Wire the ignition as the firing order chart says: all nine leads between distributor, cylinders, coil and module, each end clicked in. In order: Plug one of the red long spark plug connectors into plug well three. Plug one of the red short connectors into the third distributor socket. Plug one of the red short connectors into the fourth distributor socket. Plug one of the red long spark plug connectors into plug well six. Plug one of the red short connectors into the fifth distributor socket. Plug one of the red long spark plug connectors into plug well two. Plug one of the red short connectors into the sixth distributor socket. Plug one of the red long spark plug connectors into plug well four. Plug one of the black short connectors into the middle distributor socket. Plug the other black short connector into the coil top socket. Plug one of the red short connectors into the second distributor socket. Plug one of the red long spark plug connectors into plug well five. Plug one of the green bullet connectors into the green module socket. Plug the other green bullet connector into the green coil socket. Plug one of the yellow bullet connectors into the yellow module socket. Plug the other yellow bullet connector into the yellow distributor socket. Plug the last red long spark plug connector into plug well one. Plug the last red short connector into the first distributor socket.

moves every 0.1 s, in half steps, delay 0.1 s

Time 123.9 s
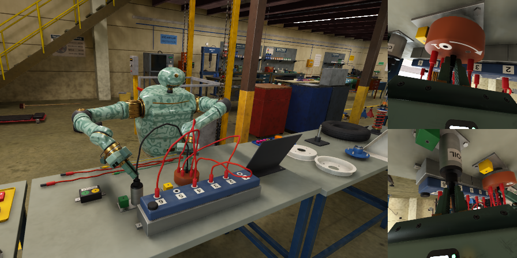C518 R452622463569570481516510598012e367582528 L504629497502570429600500503011e550566584

hold
hold
R500506500502498502500 L500504500502500500500
R500496502502498500500 L500496500e498488502
R500494502500500500500 Le498488502
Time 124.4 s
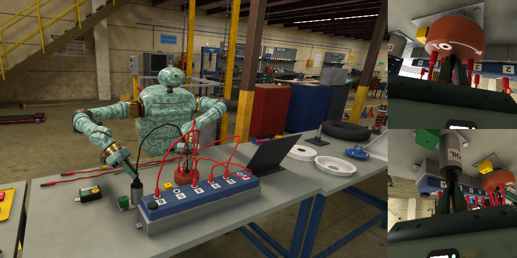C518 R452622463569570483515509598012e367582528 L504629497502570429600500503011e551566584

hold
L502494502498500500500
hold
hold
R500494502500500498513 L500496502498500500514
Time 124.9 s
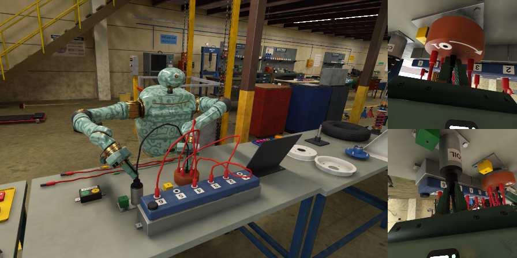C518 R452622463569570482515509598012e367582528 L504629497501571429600501503011e550565585

hold
L500496502
hold
hold
hold
